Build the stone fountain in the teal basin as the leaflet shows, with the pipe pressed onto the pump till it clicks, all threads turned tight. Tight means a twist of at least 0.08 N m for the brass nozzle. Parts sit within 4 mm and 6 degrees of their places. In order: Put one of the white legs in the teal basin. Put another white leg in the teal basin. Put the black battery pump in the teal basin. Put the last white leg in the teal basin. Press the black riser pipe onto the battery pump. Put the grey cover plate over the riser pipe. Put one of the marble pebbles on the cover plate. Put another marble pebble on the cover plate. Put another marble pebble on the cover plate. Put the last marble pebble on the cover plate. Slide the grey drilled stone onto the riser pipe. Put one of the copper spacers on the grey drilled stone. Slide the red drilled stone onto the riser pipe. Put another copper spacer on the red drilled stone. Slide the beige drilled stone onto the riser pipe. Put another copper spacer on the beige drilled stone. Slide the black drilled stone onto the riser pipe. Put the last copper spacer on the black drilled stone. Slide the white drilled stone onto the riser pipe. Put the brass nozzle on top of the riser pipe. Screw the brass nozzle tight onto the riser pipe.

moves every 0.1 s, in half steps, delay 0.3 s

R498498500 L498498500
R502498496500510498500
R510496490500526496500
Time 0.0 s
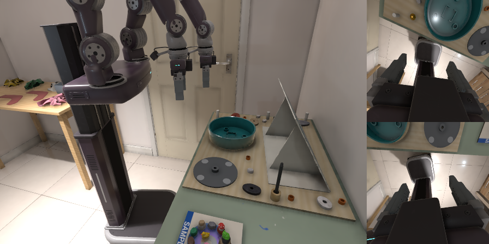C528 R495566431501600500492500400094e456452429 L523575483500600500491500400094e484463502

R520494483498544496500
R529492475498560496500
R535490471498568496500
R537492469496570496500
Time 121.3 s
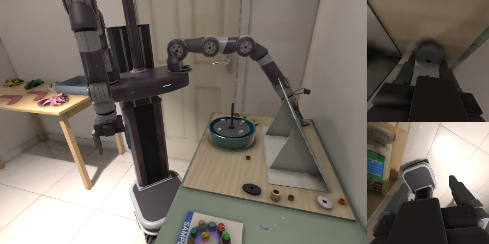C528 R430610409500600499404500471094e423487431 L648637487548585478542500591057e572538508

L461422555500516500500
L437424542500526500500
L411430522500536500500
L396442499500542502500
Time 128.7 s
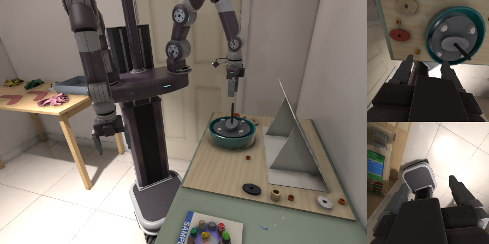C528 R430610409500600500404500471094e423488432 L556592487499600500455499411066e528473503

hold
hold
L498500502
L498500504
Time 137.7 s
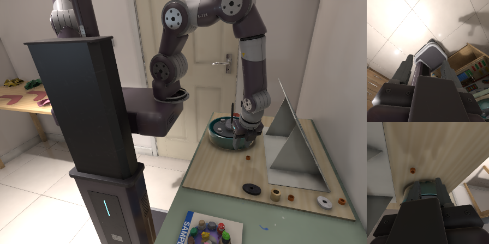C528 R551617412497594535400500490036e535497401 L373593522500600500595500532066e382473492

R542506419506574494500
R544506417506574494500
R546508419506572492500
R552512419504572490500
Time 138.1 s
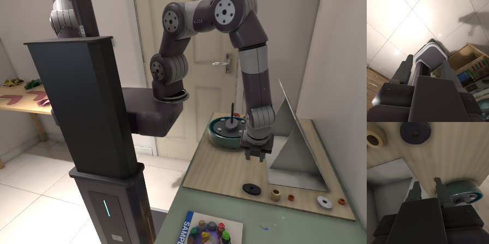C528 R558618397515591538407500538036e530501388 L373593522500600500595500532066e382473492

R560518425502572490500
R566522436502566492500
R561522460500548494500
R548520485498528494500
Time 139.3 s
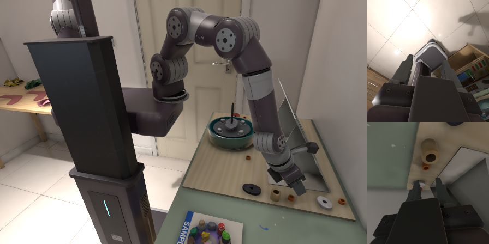C528 R583626367553585509482500598036e531515382 L373593521500600500595500532066e382473492

hold
hold
R498522502
R498544502
R498546502
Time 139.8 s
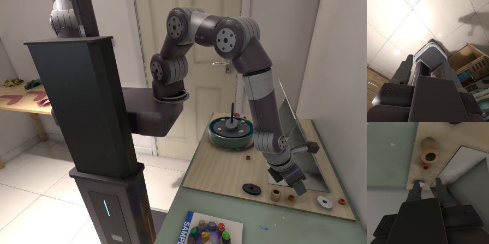C528 R583626367553585509482500598036e532515383 L373593521500600500595500532066e382473492

R498536500
R498522500
hold
R498500502
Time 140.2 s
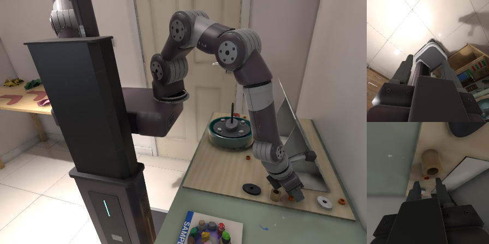C528 R583634368552585510482500598036e533521382 L373593521500600500595500532066e382473492

hold
hold
R500498500500500500464
hold
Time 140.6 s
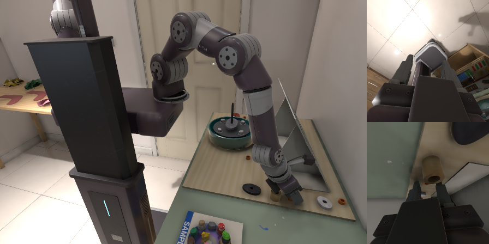C528 R583636367553585509482500598036e533524381 L373593521500600500595500532066e382473492

hold
hold
hold
hold
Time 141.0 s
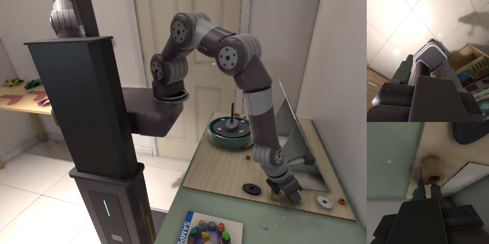C528 R583636367553585509482500598017e533524381 L373593521500600500595500532066e382473492

R494474500
R488448500500498500500
R478424499500496500500
R470408499500494500500
R464400509500490500500
R461406525502488502500
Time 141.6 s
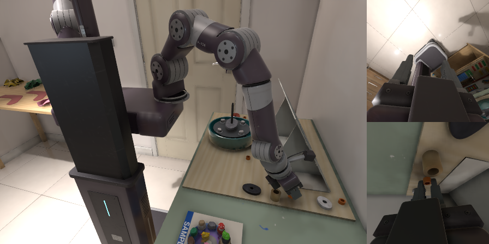C528 R582631367553585509482501598017e531519382 L373593521500600500595500532066e382473492

R461418551502482502500
R462432577502478502500
R466448593502476500500
R469462601502472500500
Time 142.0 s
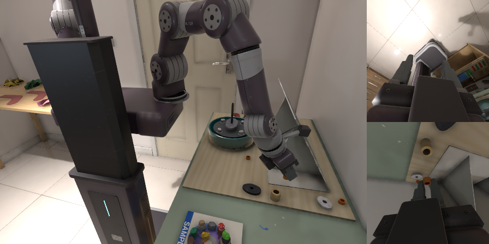C528 R575611369552585512476501597017e524500385 L373593521500600500595500532066e382473492

R471470607502472500500
R473476607502474502500
R471478609502474502500
R471478609502472500500
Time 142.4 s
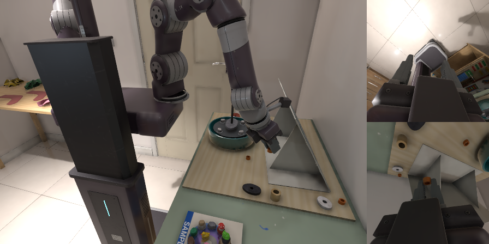C528 R567599388549585520459502591017e518488396 L373593522500600500595500532066e382473492

R471478607504472500500e493474546 Le500500498
R471478609504472500500e501470540 Le500500496
R473478609502474500500e505470542 Le500500496
R473478607502474500500e503472544 Le500500496
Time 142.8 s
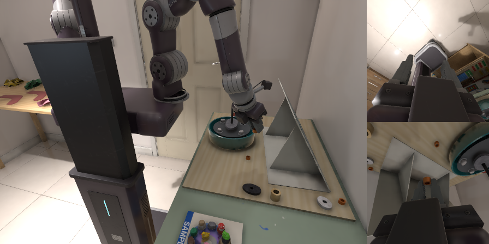C528 R561594411544585529443502582017e513481409 L373593522500600500595500532066e382473492

R471478605502474500500
R472480599504474500500
R476482581504478500500
R483486558502484500500
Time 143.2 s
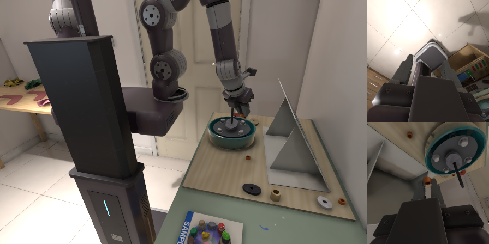C528 R556590432538585536430502571017e513475419 L373593522500600500595500532066e382474492

R491494532
hold
R500498500
hold
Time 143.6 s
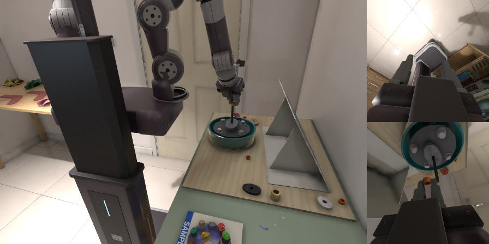C528 R551586453531585542418501558017e509472427 L373593522500600500595500532066e382474492

R502498504
R507502526
R511504548e519504524 Le500500498
R511506552
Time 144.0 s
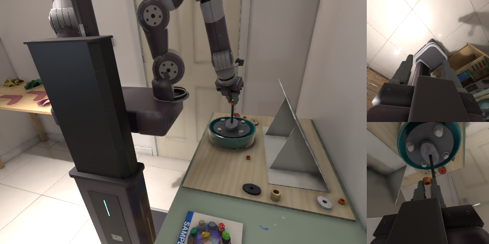C528 R551586454531585543418501557017e509472428 L373593522500600500595500532066e382474492

R511510544
R507514526
R502518508
R500518500
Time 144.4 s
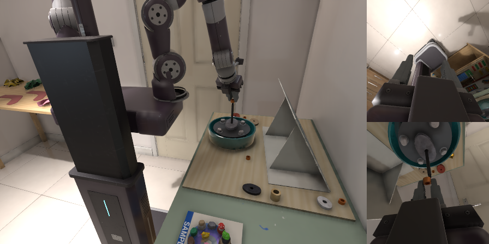C528 R553587462531585543418501557017e511473432 L373593522500600500595500532066e382474492

R500522498
R498536498
R500550498
R500562498500500500500
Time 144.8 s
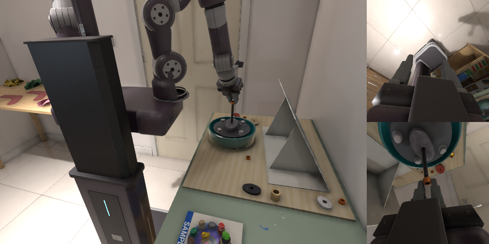C528 R554591466531585544418501557017e514477434 L373593522500600500595500532066e382474492

R498570498
R500566498
R500556498
R498538498
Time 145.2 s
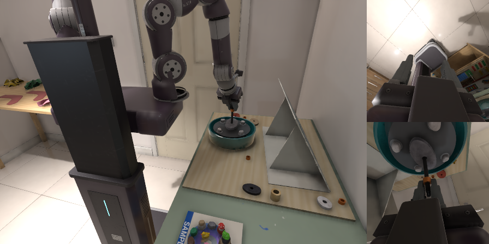C528 R554601466530585544418500557017e520486436 L373593522500600500595500532066e382474492

R498518498
R498506498
hold
hold
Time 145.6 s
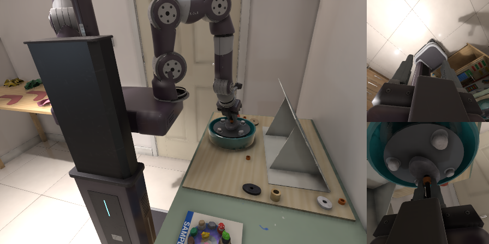C528 R554614466531585544418500557017e526497437 L373593522500600500595500532066e382474492

hold
hold
R498500498
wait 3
R500498498500500500512
hold
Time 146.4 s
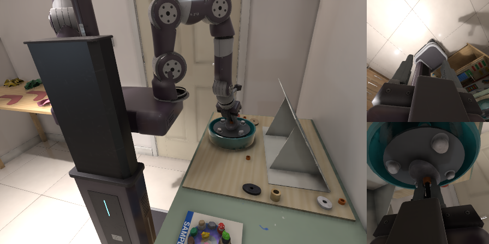C528 R554615466531585544418501557017e526498438 L373593522500600500595500532066e383474492

hold
R500500500
R500486500
R498462500
R502442508498498502531
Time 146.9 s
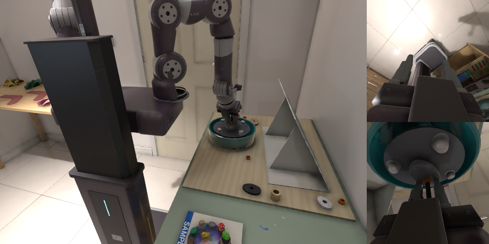C528 R554615466531585544418501557029e526498437 L373593522500600500595500532066e383474492

R507432526492494506500
R515450550486490510500
R522484577482488514500
R528512593480488513500
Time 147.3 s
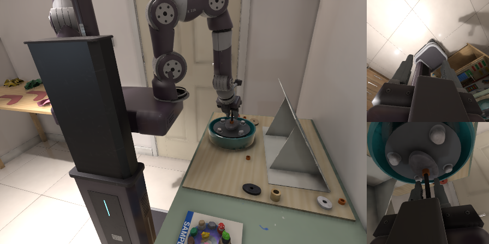C528 R554607466530585543418501557029e523491437 L373593522500600500595500532066e383474492

R532524597484490510500
R530526597492490506500
R530524597498488502500
R530524597506488496500
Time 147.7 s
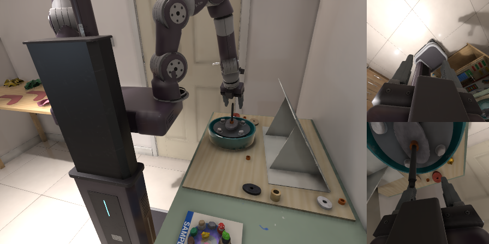C528 R558603481519592533413500550060e526485450 L373593522500600500595500532066e382474492

R532526597512488494500
R528538587514490494500
R524556573514492494500
R517562548510494496500
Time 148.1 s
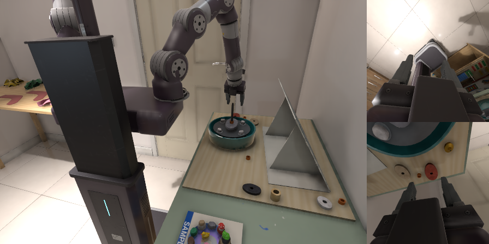C528 R564608500515594530410500544060e535492467 L373593522500600500595500532066e383474491

R509556522506494498500
R504536506
hold
R500500498
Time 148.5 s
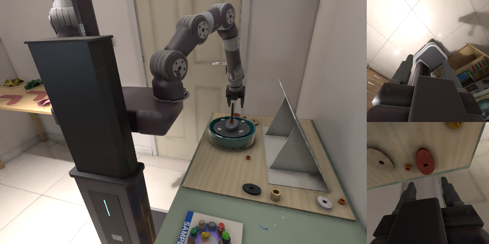C528 R570621519515591539407500537060e538507475 L373593522500600500595500532066e382474491

hold
hold
R500520498
R498542498
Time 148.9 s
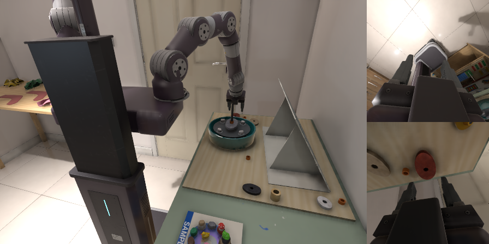C528 R570626520515590540406500535060e539512476 L373593522500600500595500532066e382474491

R498546498
R500536498
R498520498
R498506498
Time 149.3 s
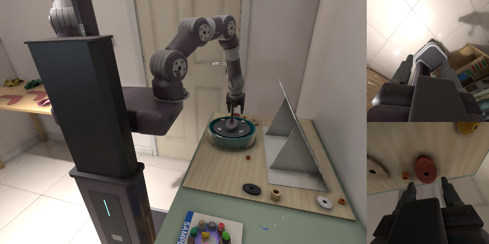C528 R570631520515590540406500535060e540516476 L373593522500600500595500532066e382474491

R498500498
hold
R500498498500500500460
R500498498500500500460
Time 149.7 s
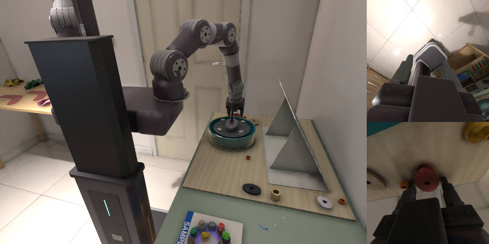C528 R570636520515590541406500535060e540521477 L373593522500600500595500532066e382474491

R498498498500500500460
R498498500500500500490
R498498498500500500490
R498498498500500500490
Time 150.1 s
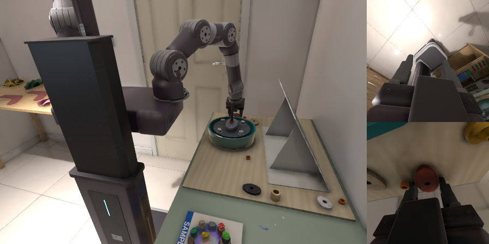C528 R570636520515590540406500535051e540521477 L373593522500600500595500532066e382474491

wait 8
R498476498500498500500
R498450496500494500500
R499432478500482500500
R499422458500468500500
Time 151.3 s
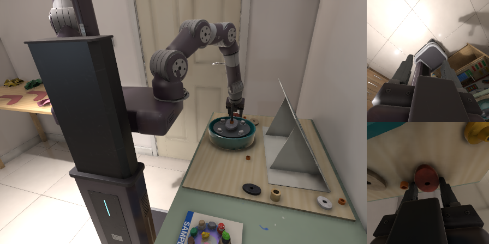C528 R570636519515590540406500535051e540521477 L373593522500600500595500532066e382474491

R501418444500458500500
R502422436500454502500
R502422430500450502500
R500426426500450502500
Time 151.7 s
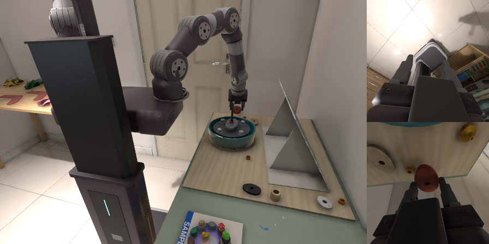C528 R570621514509590542402501519051e542508472 L373593522500600500595500532066e382474491

R500424426500450500500
R500424426498450500500
R500426426498450502500
R500432430498454502500
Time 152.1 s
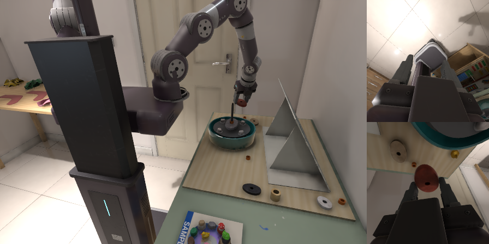C528 R571604499493590543402501482051e544494459 L373593522500600500595500532066e382474491

R501444444498462500500
R501458460498472500500
R501476478500484502500
hold
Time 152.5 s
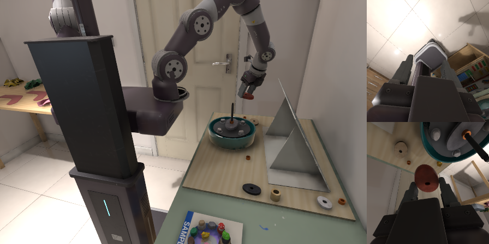C528 R571590484480591537414501450051e542485448 L373593522500600500595500532066e382474492

hold
hold
R476498483
R453500465
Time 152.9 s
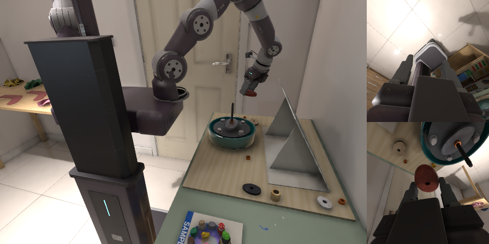C528 R571586480475591534419500441051e541483445 L373593522500600500595500532066e383474492

R435500452
R427500446
R431500450
R441502459
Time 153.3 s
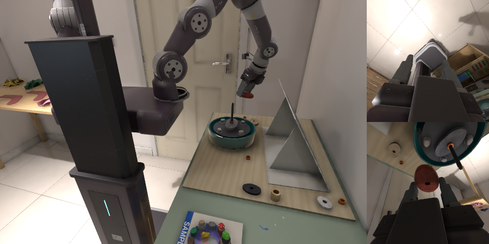C528 R565586475476590535419501442051e539481443 L373593522500600500595500532066e383474492

R465510473
R482518486
R494520496
R498520498
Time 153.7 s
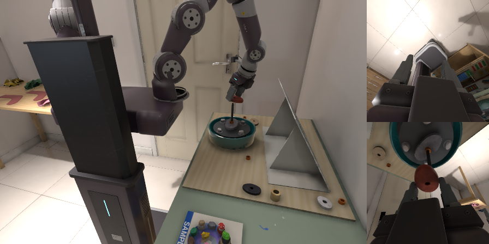C528 R551587466476590535419501442051e533475438 L373593522500600500595500532066e383474492

R498526498
R500536498
R500554498
R500566498
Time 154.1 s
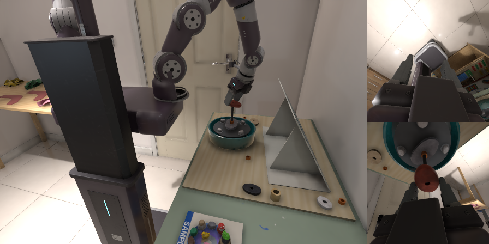C528 R550592465475590535419500441051e535478438 L373593522500600500595500532066e382474492

R500566498
R498556498
R498536498498500498500
R498516500
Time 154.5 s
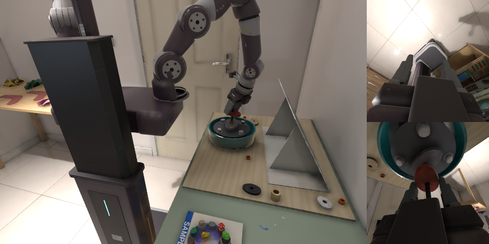C528 R550605465475590535419500441051e543486440 L373593522500600500595500532066e382474492

R498504498
hold
hold
hold
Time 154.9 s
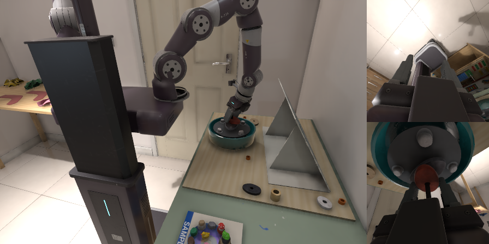C528 R550612465475591534419500441051e548493441 L373593522500600500595500532066e382474492

R498498500500500500510
hold
hold
hold
R506490490
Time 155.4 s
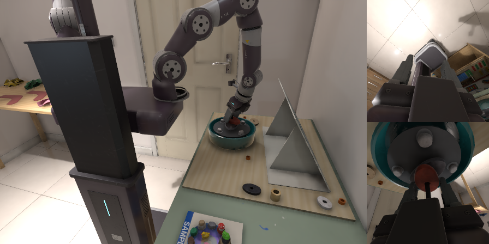C528 R550612465475591534419500441061e548493441 L373593522500600500595500532066e383474492

R517474476
R519472452496496496475
R518484422486492488500
R510498400475486479500
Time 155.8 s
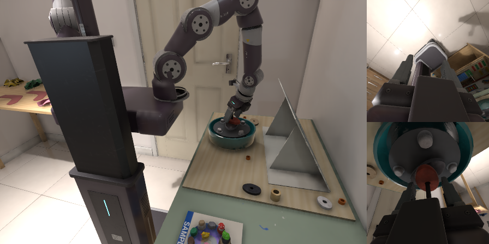C528 R551611464475591534419500441061e548493440 L373593522500600500595500532066e383474492

R503510386465480471500
R497516380461476467500
R497518380463476465500
R501516384467476463500
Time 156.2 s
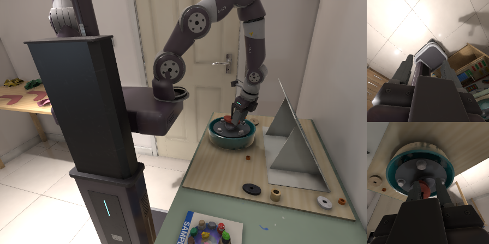C528 R555609446484597520424501435036e545487433 L373593522500600500595500532066e382474492

R507518386471476465500
R513520382475476473500
R531514389481478480500
R543512397486480486500
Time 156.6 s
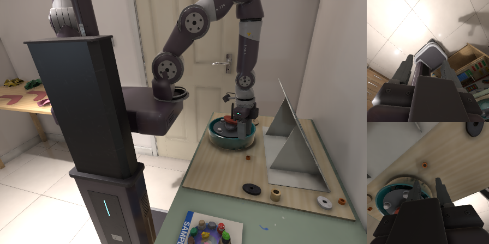C528 R556612420509599495437502422036e544485425 L373593522500600500595500532066e382474492

R552512401492482492500
R556510405496484496500
R560510405498484496500
R552508417498486498500
